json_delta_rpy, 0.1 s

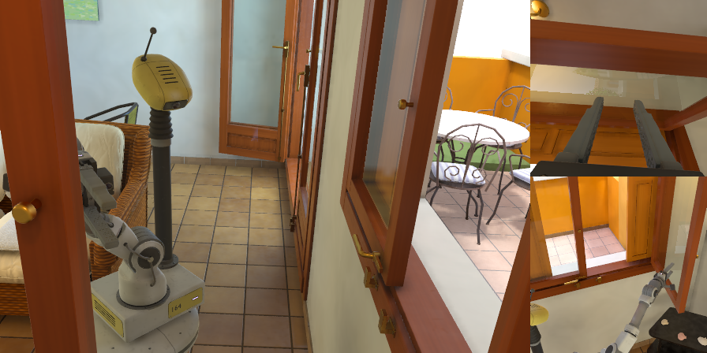R 542 -356 1426, 98 -19 -3, -3 1 -100, 44. Camera 1052 -615 1719, -64 67 -38, 71 70 5

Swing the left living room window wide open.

{"arm": {"position": {"x": -3.7, "y": 29.5, "z": 3.0}, "rotation": {"roll": 0.0, "pitch": -0.5, "yaw": 2.9}}}
